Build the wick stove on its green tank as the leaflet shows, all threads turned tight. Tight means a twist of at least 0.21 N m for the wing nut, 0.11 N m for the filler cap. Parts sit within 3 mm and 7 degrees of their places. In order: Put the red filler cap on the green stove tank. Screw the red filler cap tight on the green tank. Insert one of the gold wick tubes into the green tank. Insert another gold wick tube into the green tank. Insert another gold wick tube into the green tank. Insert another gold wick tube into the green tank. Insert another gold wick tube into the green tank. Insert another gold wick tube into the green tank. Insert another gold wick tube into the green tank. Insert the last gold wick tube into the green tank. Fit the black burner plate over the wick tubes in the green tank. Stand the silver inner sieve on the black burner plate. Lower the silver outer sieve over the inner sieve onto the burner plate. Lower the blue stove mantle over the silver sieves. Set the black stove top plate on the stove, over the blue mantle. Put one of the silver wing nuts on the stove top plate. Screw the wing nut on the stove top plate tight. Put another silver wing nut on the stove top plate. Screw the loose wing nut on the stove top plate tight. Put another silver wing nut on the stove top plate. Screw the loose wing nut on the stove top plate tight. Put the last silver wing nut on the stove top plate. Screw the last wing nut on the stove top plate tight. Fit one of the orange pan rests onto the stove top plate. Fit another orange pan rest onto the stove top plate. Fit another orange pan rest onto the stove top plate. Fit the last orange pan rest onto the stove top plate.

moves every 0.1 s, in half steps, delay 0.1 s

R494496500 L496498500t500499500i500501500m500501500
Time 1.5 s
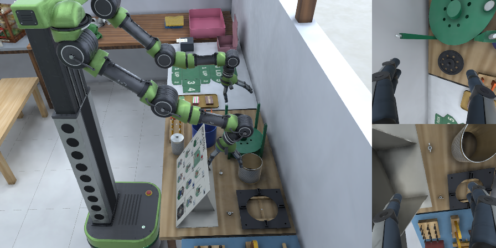C541 R534782504500600500600500496126t500425646i512574647m488574647e470696510 L562770620548588498412548504126t500575645i512426647m488426647e464708624

L488500503500500502500t500491500i500509500m500509500
L473504508500502504500t500488500i500512500m500512500
L451520516500502506500t500489500i500511500m500511500
L426542525501504510500t500489500i500511500m500511500
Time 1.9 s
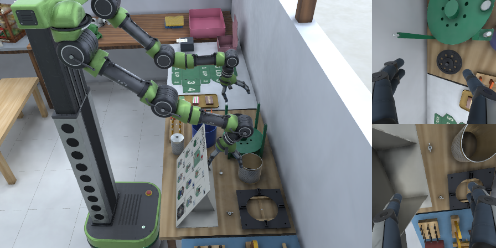C541 R534782504500600500600500496126t500425646i512574647m488574647e470696510 L559771621546589498412546504113t500566646i512436647m488436647e463709625

L407562531501506510500t500489500i500511500m500511500
L397574535501508510500t500489500i500511500m500511500
L393580538501508510500t500489500i500511500m500511500
L391580538501508510500t500489500i500511500m500511500
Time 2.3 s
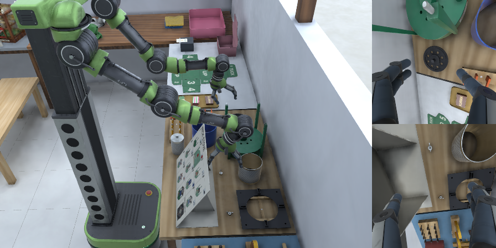C541 R534782504500600500600500496126t500425646i512574647m488574647e470696510 L544782626541591497409541508088t500553646i512448647m488448647e452717627

L391578536501508510500t500489500i500511500m500511500
R496498502 L389574536501508508500t500489500i500512500m500512500
L387572536501508508500t500489500i500512500m500512500
L383570536501508510500t500497500i500502500m500502500
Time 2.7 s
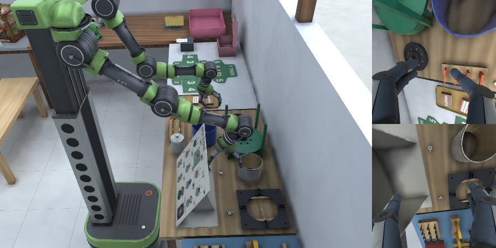C541 R534782504500600500600500496126t500425646i512574647m488574647e470695510 L522798633535594495407535513058t500538646i512463647m488463647e433727629

L383566536503508512500t500487497i500509498m500509498
L381562537503508512500t500497499i500502499m500502499
L379558535503508514500t500488497i500510498m500510498
L377554535505508518500t500501501i500500501m500500501
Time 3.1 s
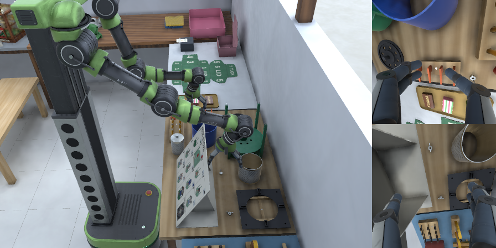C541 R534782504500600500600500496126t500425646i512574647m488574647e470695510 L502809640528596495406528518044t500530644i512469646m488469646e419731629

L375548533505508520500t500492499i500506500m500506500
L375542533506506525500t500504502i500498501m500498501
L380536527506506527500
L390530524508504529500
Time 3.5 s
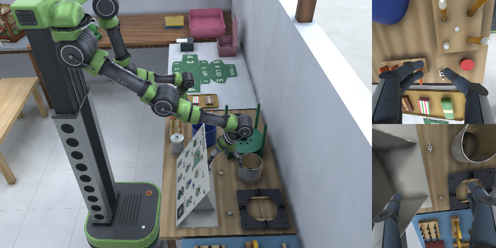C541 R534782504500600500600500496126t500425646i512574647m488574647e470695510 L482816645516599496404517523039t500528645i512471646m488471646e410732629

L412526518506504527500
L439526512507502521500
L466520505503502512500
L484510501502500506500
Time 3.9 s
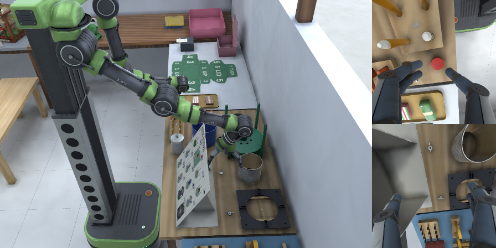C541 R533782504500600500600500496126t500425646i512574647m488574647e470695510 L467822648501600500403501525045t500531646i512470646m488470646e405732628

hold
hold
L498498500
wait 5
L496498502
hold
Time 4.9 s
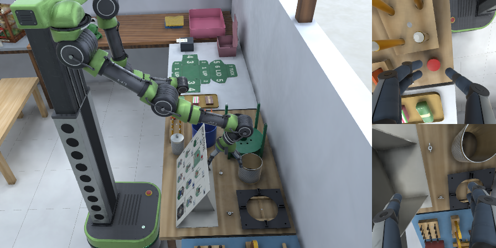C541 R534782504500600500600500496126t500425646i512574647m488574647e470695510 L467822648500600500403500525045t500531646i512470646m488470646e405732628

hold
hold
L498516498
L496534498502500500500t500495500i500504500m500504500
L496542500t500494500i500505500m500505500
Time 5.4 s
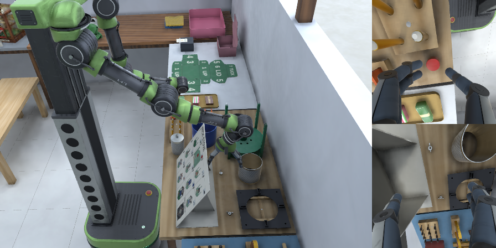C541 R533782504500600500600500496126t500425646i512574647m488574647e470695510 L466823648500600500403500525045t500531646i512470646m488470646e405732628

L498538500
L498524500t500494500i500505500m500505500
Lt500494500i500505500m500505500
Lt500494500
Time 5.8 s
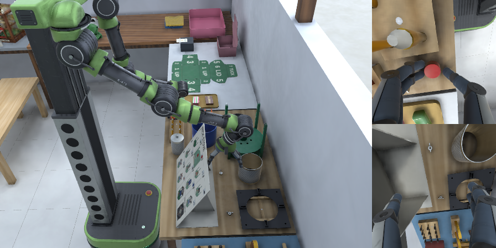C541 R534782504500600500600500496126t500425646i512574647m488574647e470695510 L466830648500600501403499525034t500525646i512474646m488474646e409732629

Lt500494499i500505500m500505500
Lt500494499i500505500m500504500
L500502500t500499499i500500501m500499500
Lt500493498i500504499m500504499
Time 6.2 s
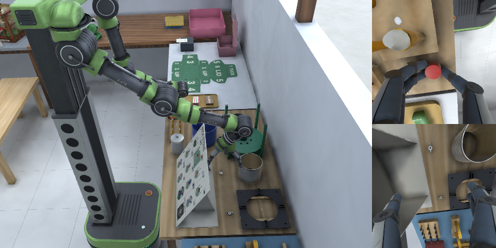C541 R533782504500600500600500496126t500425646i512574647m488574647e470695510 L466830648500600501403499525026t500522646i512479647m488479647e409732629

Lt500487495i500508497m500508497
Lt500482493i500511496m500512496
L498498500t500484494
L498486500i500512496m500512496
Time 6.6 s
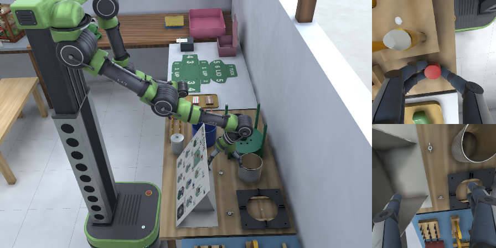C541 R534782504500600500600500496126t500425646i512574647m488574647e470695510 L466830648500600501403500525023t500519644i512479646m488479646e409732629

L498472500
L498466500
L496468500
L496478500
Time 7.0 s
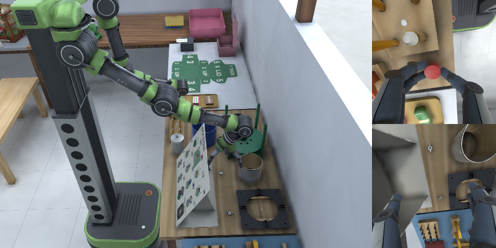C541 R534782504500600500600500496126t500425646i512574647m488574647e470695510 L466825648500600501403500525023t500519644i512479646m488479646e406732628

hold
hold
hold
R504492494498492498500t500504500i500496500m500496500 L504490502500506500500
R513486489496484496500t500512500i500488500m500488500 L510482503500514500500
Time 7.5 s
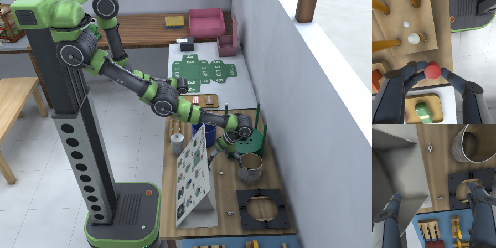C541 R534782504500600500600500496126t500425646i512574647m488574647e470695510 L466824648500600501403500525023t500519644i512479646m488479646e405732628

R523480482495474492500 L516476505500526500500
R530474476493466487500t500511499i500490499m500490499 L522478506500536500500
R534470472493460485500t500511499i500490499m500490499 L528476504500542500500
R532468470493456485500t500502500i500499500m500499500 L530474504500546500500
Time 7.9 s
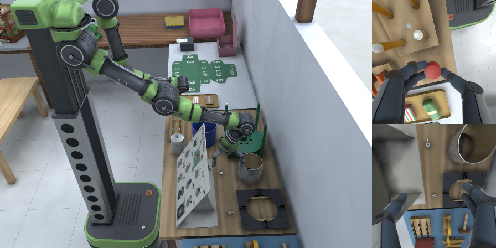C541 R538779501504600498600496509107t500437646i512561647m488561647e471694511 L469820649500600501407500538023t500519644i512479646m488479646e406732628

R530466468493456485500t500512501i500490501m500490501 L532468502500546500500
R524466468493456487500t500502500i500499500m500499500 L532466500500546500500
R519464465493456487500t500513500i500490500m500490500 L530460498500546500500
R513462465493454487500t500500499i500499499m500499499 L530456496500546500500
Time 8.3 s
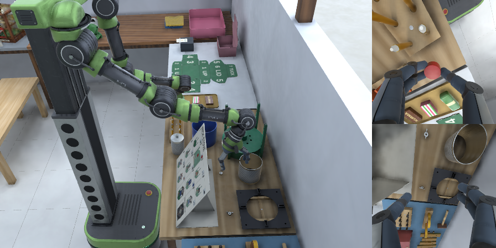C541 R545773495515599496592488538089t500447646i512553647m488553647e467699511 L475815649500600500423500564023t500519644i512479646m488479646e407732628

R503462464493454485500t500508500i500494500m500494500 L533450494500546500500
R493460465493456487500t500496500i500502500m500502500 L533446492500544500500
R476458466493456487500 L535442493500544500500
R460456467493456489500 L535440491500544500500
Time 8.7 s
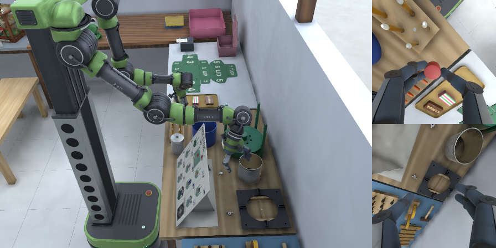C541 R545766489523597498576483562082t500451646i512550647m488550647e458708510 L481806648500600500444500583023t500519644i512479646m488479646e406732628

R434458469493454491500i500501500m500501500 L535436489500546498500
R410460473490456495500 L535432487500546498500
R385466480490460497500 L535430485500546500500
R373472487488464499500 L537428483502546500500
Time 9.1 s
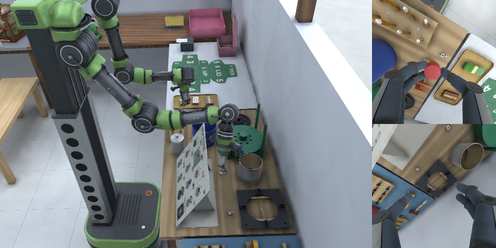C541 R534759484528596500556484581087t500447646i512552647m488552647e441720510 L488795646500600500469500595023t500519644i512479646m488479646e407732627

R366484494490470503500 L540430481500546500500
R365492502492474505500 L538432481500544498500t500486496
R365502508493478508500 L535440483500540498500
R365508512493482510500 L531450484500534500500
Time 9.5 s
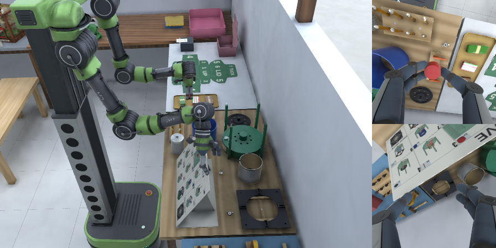C541 R511756483527596500540489591087t500447646i512552647m488552647e420729513 L495783643500600501496499600023t500519645i512479646m488479646e409732627

R366514516493484510500 L523464488500526500500
R368520520495484512500 L517476489500520500500
R370526525497484514500 L508486495
R370532527497486514500
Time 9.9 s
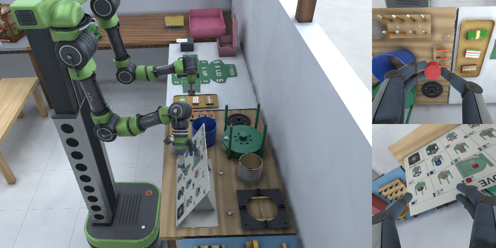C541 R491759485522598499532494595087t500447646i512552647m488552647e403732516 L499777641500600501511499599023t500519645i512479646m488479646e411732627

R374536529497486514500
R375540531499486516500
R379544533501486518500
R383546534501486518500
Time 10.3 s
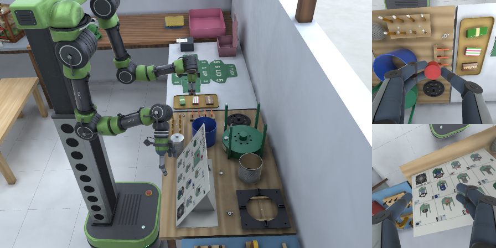C541 R466766491513599499523498597087t500447646i512552647m488552647e377731519 L499776640500600501513499599023t500519645i512479646m488479646e411732627

R393546532501488516500
R408542527501488514500
R428534523501492512500
R449524516501494508500
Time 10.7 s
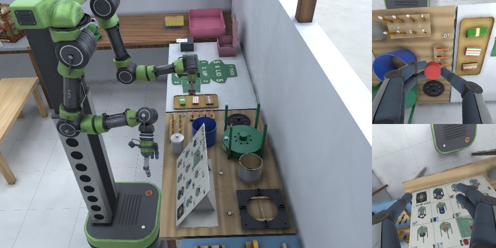C541 R447774496503600500515500599087t500447646i512552647m488552647e362726519 L499776640500600501513499599023t500519645i512479646m488479646e411732627

R471514510
R486506503500498502500
hold
hold
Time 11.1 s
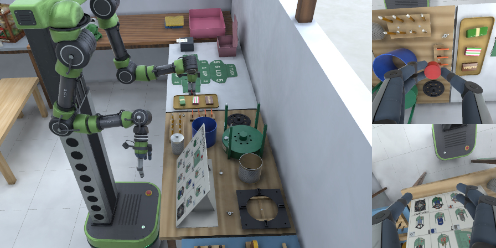C541 R443776498500600500513500599087t500447646i512552647m488552647e359725518 L499776640500600501513499599023t500519645i512479646m488479646e411732627

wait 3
R498498502
hold
hold
R496498500
hold
hold
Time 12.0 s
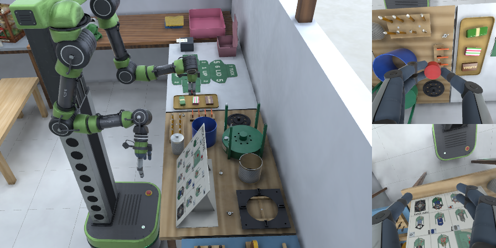C541 R442776498500600500513500599087t500447646i512552647m488552647e359725518 L499776640500600501513499599023t500519645i512479646m488479646e411732627

B501500500
B508497504
B522491510
B535486515
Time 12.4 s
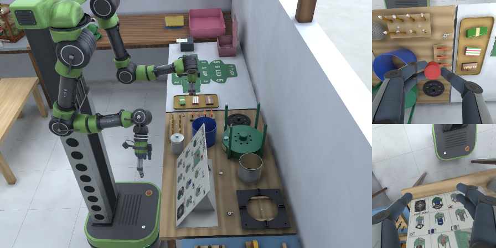C541 R443776498500600500513500599087t500447646i512552647m488552647e360725518 L500776641500600501512499599023t500519645i512479646m488479646e412732626

B543483518
L515504493500500502500 B544482518
B538485516
L494498501 B525490510
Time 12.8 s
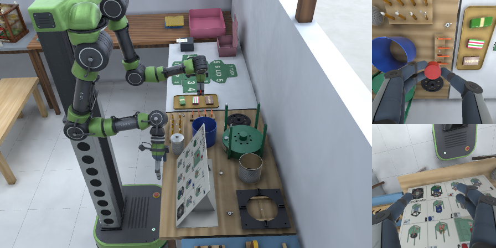C541 R464776493500600500508500600087t500447646i512552647m488552647e380725509 L514776639500600501507499600023t500519645i512479646m488479646e427732621

hold
hold
hold
hold
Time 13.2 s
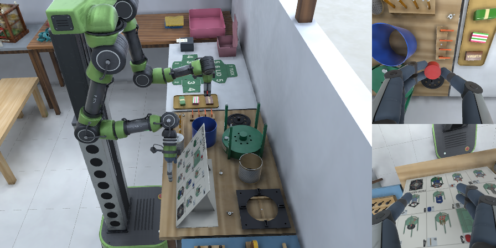C541 R471776492500600500506500600087t500447646i512552647m488552647e385724506 L518776639500600500506500600023t500519645i512479646m488479646e430732619

hold
hold
hold
hold
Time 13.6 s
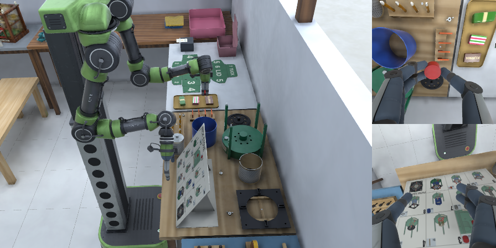C541 R471776493500600500506500600087t500447646i512552647m488552647e386725507 L518776639500600500506500600023t500519645i512479646m488479646e431732619

hold
hold
hold
hold
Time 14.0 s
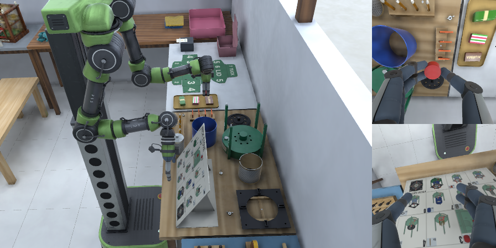C541 R471776492500600500506500600087t500447646i512552647m488552647e386725507 L518776639500600500506500600023t500519645i512479646m488479646e431732619

hold
R500504498 L500504498
R498516500e500516500 L498516500e500516500
R496534499e500534500 L496532499e500534500
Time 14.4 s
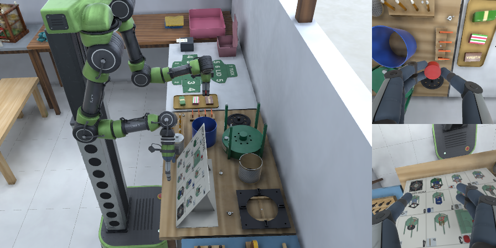C541 R472776492500600500506500600087t500447646i512552647m488552647e386725507 L518776639500600500506500600023t500519645i512479646m488479646e432732619

R496550501e500548500 L496550501e500548500
R498558500e500552500 L498558502e500552500
R498558500e500552500 L498560500e500552500
R498556500e500552500 L498556500e500552500
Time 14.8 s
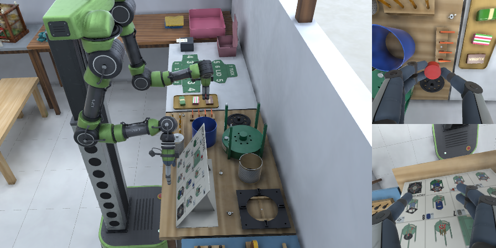C541 R471785492500600500506500600087t500447646i512552647m488552647e386734507 L518786639500600500506500600023t500519645i512479646m488479646e431741619

R498552500e500552500 L498550500e500552500
R498552500e500552500 L498550500e500552500
R498548500e500552500 L498548500e500552500
R498540500e500552500 L498540500e502552500
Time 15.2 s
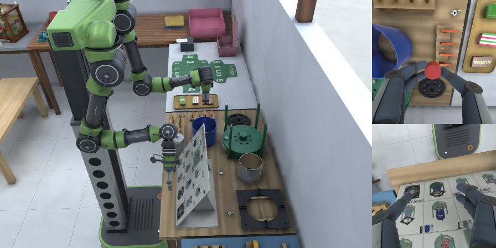C541 R472795492500600500506500600087t500447646i512552647m488552647e386743507 L518795639500600500506500600023t500519645i512479646m488479646e431750619

Re500538500 L498522500e502538500
R498508500
hold
hold
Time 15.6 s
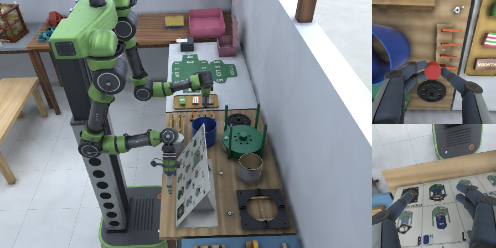C541 R472799492500600500506500600087t500447646i512552647m488552647e386748507 L518799639500600500506500600023t500519645i512479646m488479646e432755619

L500490484500502500500
L507480463500506500500
L514476429500510500500
L521480400500512500500
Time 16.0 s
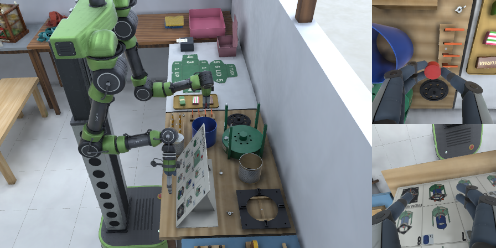C541 R471799492500600500506500600087t500447646i512552647m488552647e386748507 L519796633500600501508499600023t500519645i512479646m488479646e433755618

L524486380500514500500
L527492373498514500500
L529496371498514500500
L529498371498512500500
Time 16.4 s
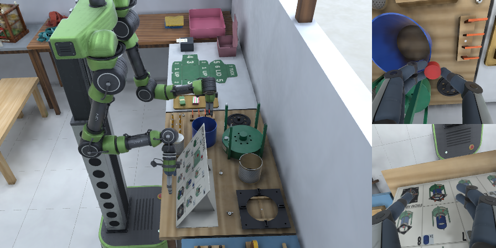C541 R472799492500600500506500600087t500447646i512552647m488552647e386748507 L524795612500600501517499599023t500519645i512479646m488479646e439754614

R498500502 L537500374498510500500
L544504379498508500500
L560512392
L572522409496502499500
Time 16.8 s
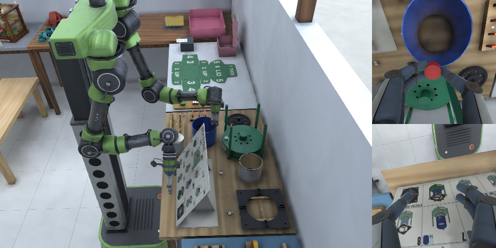C541 R471799492500600500506500600087t500447646i512552647m488552647e386748507 L532796590500600500522500598023t500519645i512479646m488479646e449750606

L573540442494500499500
L561554472
L537556495
L516546502
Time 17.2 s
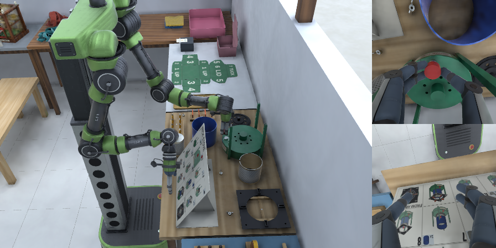C541 R472799492500600500506500600087t500447646i512552647m488552647e386748507 L543803582500600499522501598023t500519645i512479646m488479646e459745601

L502528502498500498500
hold
L498502502
hold
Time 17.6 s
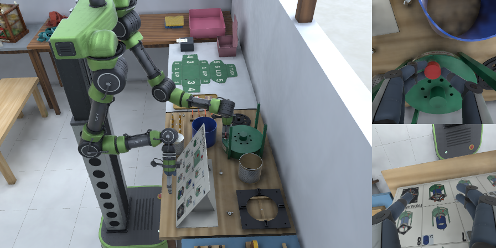C541 R471799492500600500506500600087t500447646i512552647m488552647e386748507 L544808583501600498522502598023t500519645i512479646m488479646e461744601

hold
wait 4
L496508497502500500500
L495516495504500501500
L495522495504500501500
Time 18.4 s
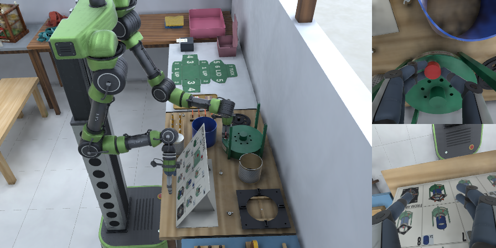C541 R471799492500600500506500600087t500447646i512552647m488552647e386748507 L544809582500600498522502598023t500519645i512479646m488479646e461744600

L496522497
L498514500
hold
hold
